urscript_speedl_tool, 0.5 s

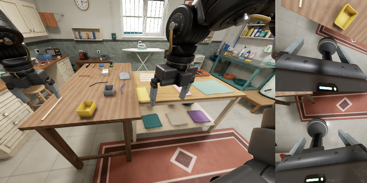R 113 204 252, 0 100 0, 95 0 30, 110. L -423 268 323, 0 100 0, 95 0 30, 110. Base. Camera 505, 1 57 82, 100 -2 0

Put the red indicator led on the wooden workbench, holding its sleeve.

speedl(in_tool([-0.023, 0.032, 0.002, 0.02, 0.02, 0.00]), a=5) # right
rq_move(0) # right
speedl(in_tool([-0.022, 0.031, -0.015, 0.02, 0.02, 0.00]), a=5) # left
rq_move(0) # left
set_base([0.052, -0.001, -0.098])
